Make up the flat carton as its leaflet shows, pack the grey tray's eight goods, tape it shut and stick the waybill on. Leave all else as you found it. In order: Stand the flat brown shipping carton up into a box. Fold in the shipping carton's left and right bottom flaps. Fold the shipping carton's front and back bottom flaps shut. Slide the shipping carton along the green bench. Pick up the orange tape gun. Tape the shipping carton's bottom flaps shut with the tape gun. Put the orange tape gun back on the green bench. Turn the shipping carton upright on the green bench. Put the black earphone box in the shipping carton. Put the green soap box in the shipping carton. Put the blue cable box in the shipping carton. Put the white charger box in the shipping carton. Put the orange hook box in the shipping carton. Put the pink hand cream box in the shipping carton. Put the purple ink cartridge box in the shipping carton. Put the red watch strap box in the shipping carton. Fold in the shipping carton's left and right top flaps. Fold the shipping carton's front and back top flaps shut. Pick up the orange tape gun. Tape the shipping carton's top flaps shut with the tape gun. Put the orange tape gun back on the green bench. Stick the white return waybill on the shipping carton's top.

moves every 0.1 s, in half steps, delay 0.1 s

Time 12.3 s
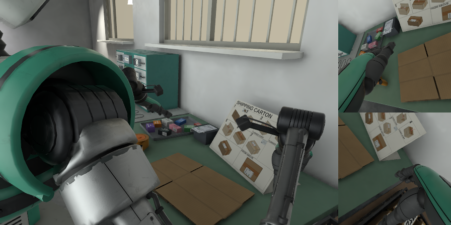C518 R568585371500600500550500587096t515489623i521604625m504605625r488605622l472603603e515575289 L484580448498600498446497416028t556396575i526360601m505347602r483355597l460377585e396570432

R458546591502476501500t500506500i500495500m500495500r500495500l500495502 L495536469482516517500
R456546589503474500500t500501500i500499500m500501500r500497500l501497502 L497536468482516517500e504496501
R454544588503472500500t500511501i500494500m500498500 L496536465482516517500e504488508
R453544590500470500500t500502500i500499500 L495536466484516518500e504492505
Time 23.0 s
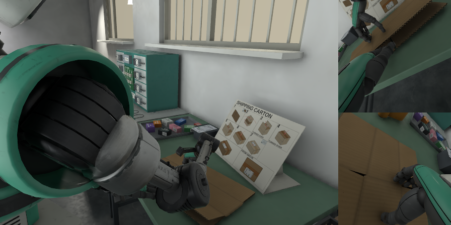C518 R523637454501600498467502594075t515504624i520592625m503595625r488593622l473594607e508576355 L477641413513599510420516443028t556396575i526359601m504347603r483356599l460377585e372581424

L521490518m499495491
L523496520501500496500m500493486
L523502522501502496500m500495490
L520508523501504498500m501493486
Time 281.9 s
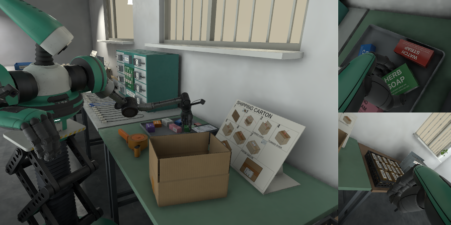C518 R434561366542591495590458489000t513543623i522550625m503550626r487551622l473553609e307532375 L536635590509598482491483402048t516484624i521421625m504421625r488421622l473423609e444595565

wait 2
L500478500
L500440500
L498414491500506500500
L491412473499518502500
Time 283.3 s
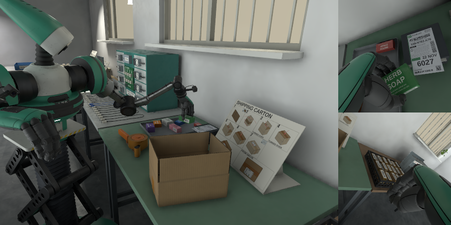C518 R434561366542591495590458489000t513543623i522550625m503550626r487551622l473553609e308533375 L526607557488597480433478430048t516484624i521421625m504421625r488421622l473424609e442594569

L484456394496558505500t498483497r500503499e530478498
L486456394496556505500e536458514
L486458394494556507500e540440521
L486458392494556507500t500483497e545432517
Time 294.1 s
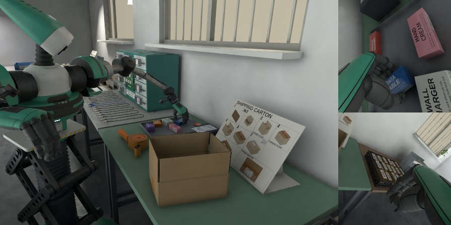C518 R434561366542591495590458489000t513543623i522550625m503550626r487551622l473553609e308533375 L520635619502595531421483559041t515480624i521424625m504424625r487426622l473425609e436541596

Lt500485497i500511498m500505499l500503500
hold
Lt500485497
hold
L500494500
L500460500
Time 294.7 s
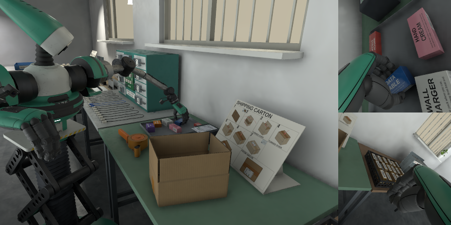C518 R434561366542591495590458489000t513543623i522550625m503550626r487551622l473553609e308533375 L520635619502595531421483559040t515480624i521425625m504425625r487426621l473428609e436541596

L499426496
L498414477
L501422452502502501500e477448502
L503446424501504502500
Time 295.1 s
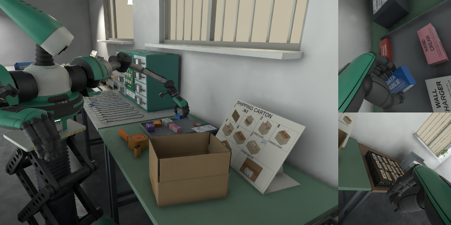C518 R434561366542591495590458489000t513543623i522550625m503550626r487551622l473553609e308533375 L520621615503595531421483559040t515480624i521425625m504425625r487426621l473428609e430535598

L503468401499506502500
L504478391499506502500
L503476393499506502500
L503474393499508502500
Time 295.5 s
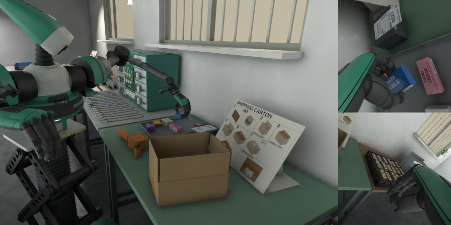C518 R434561366542591495590458489000t513543623i522550625m503550626r487551622l473553609e308532375 L521614594503595532424481563040t515480624i521425625m504425625r487426621l473428609e429525597

L505474393499508502500
L505472393499508502500
L505472393499508502500
L505470393499508502500
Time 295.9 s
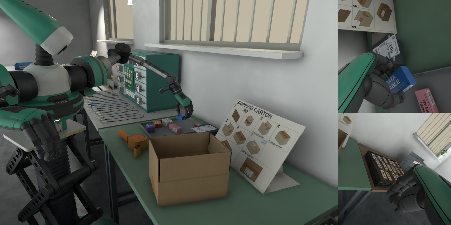C518 R434561366542591495590458489000t513543623i522550625m503550626r487551622l473553609e308532375 L522608571504595532428480567040t515480624i521425625m504425625r487426621l473428609e432521594

L504470395499508504500
L504468395499510504500
L506466396499510502500
L506466396499510502500
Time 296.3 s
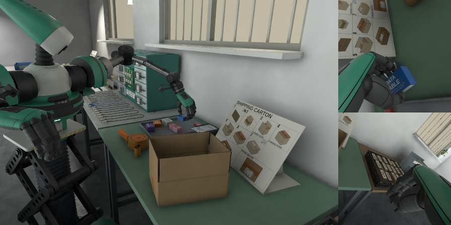C518 R434561366542591495590458489000t513543623i522550625m503550626r487551622l473553609e308532375 L523601548503595531434479572040t515480624i521425625m504425625r487426621l473428609e437524593

L507466394499512502500
L507468394501512502500
L508468396501512502500
L508468398499512502500
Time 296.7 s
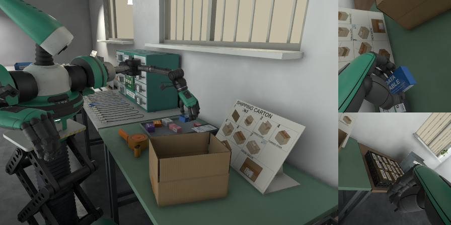C518 R434561366542591495590458489000t513543623i522550625m503550626r487551622l473553609e308532375 L525594525504595532440477577040t515480624i521425625m504425625r487426621l473428609e448540589

L506468396499512502500
L505468391501514502500
L506468390501516504500
L506472390501516504500
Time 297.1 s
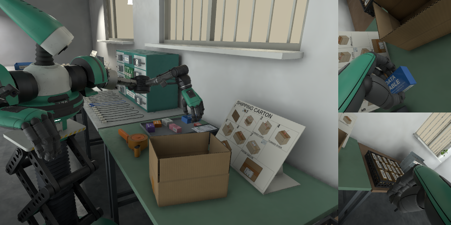C518 R434561366542591495590458489000t513543623i522550625m503550626r487551622l473553609e308532375 L526587502505595531448476582040t515480624i521425625m504425625r487426621l473428609e462563571

L507476392501518502500
L507480392501520502500
L507486392499520504500
L506494390499522504500t499484497r501503500
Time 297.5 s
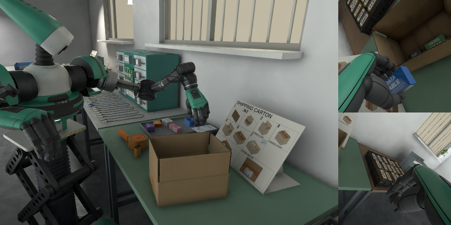C518 R434561366542591495590458489000t513543623i522550625m503550626r487551622l473553609e308532375 L528583479506595531461473588040t515480624i521425625m504425625r487426621l473428609e472566548

L507506394499522504500
L505532414499518504500
L504562443499514502500
L503588480498508499500
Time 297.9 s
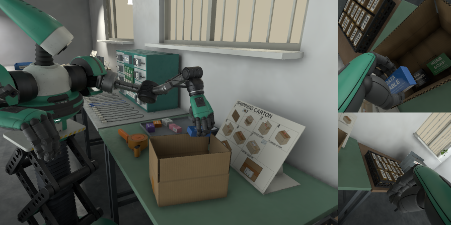C518 R434561366542591495590458489000t513543623i522550625m503550626r487551622l473553609e308532375 L529587458507595531475472593040t514480624i521425625m504425625r488426622l473428609e475564528

L502604507498504499500
L501612517
Rt500501499 L503608513
L500596506
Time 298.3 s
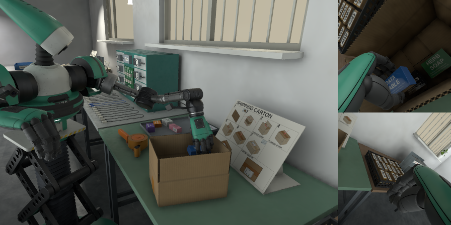C518 R434561366542591495590458489000t513543623i522550625m503550626r487551622l473553609e308532375 L530609458507595530478472593040t514480624i521425625m504425625r488426622l473428609e472572529

L499582502
L499562502
L499542502
Rt501502500 L499522502
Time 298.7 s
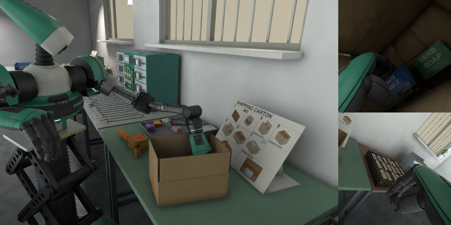C518 R434561366542591495590458489000t513543623i522550625m503550625r487551622l473553609e307532375 L530625459507595530478472593040t514480624i521425625m504425625r488426622l473428609e469578530

hold
hold
L500502500t501484497m500503500
Lt501488498i499507499
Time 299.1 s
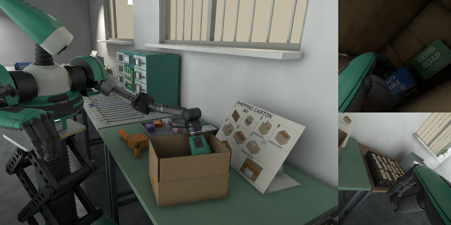C518 R434561366542591495590458489000t513543623i522550625m503550625r487551622l473553609e307532375 L530627459508595530478472593040t514480624i521425625m504425625r488426622l473428609e469579530

Lt500496500i500502500m500501500r500501500
Lt499500500i500499500m500499500r500499500l500499500
Lt499501500m500498500r500498500l500498500
Lt500501500i500498500m500498500r500497500l500497500
